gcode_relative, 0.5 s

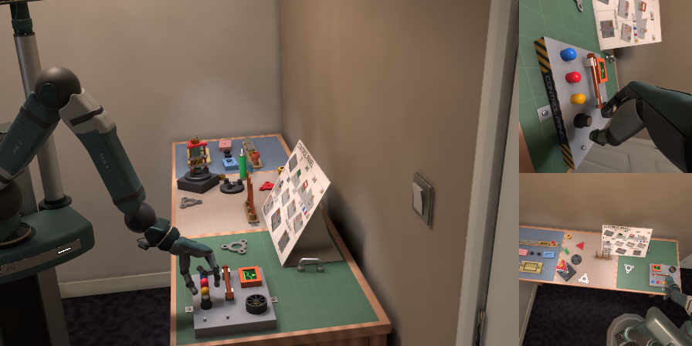R 425 348 89, 52 -8 -85, 18 98 2, 28, tips 15 17 125, 15 77 126, 7 44 74. Base. Camera 1480 -304 867, -73 58 -36, 64 77 -4

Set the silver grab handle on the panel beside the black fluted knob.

G91 G1 X-61.6 Y73.8 Z25.3 A4.8 B6.9 C2.4 S51.6
M100 (thumb) 0.0 -3.8 -0.8
M100 (index) 0.0 4.1 0.0
